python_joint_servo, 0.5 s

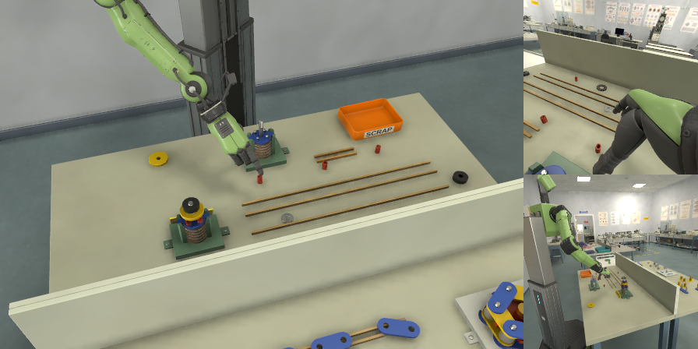R joints -42 40 96 -12 82, 270 -369 905, 24 35 -91, 82 -57 0, 66, tips 13 -8 124, 14 102 125, 6 44 74, -10 40 66. Torso joints 937. Base. Camera 779 -1080 1749, -39 57 -72, 84 55 -1
arm.servo_j([-0.732, 0.696, 1.675, -0.210, 1.426])
arm.gripper.move(0.066)
arm.move_thumb(0.013, -0.008, 0.124)
arm.move_index(0.014, 0.102, 0.125)
arm.move_middle(0.006, 0.044, 0.074)
arm.move_ring(-0.010, 0.040, 0.066)
torso.move(0.937)
base.move(0.000, 0.000, 0.000)

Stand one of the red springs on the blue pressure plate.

arm.servo_j([-0.727, 0.691, 1.667, -0.205, 1.420])
arm.gripper.move(0.071)
arm.move_thumb(0.015, -0.012, 0.123)
arm.move_index(0.015, 0.106, 0.124)
